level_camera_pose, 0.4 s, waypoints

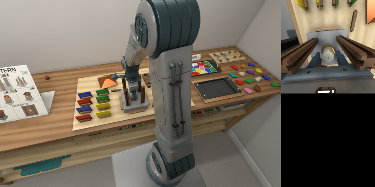R -44 585 468, 1 100 0, -22 0 97, 55. Camera 682, 0 78 62, 100 0 0
R489646367501600500478500597055

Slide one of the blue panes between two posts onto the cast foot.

R488619367501600500478500597055
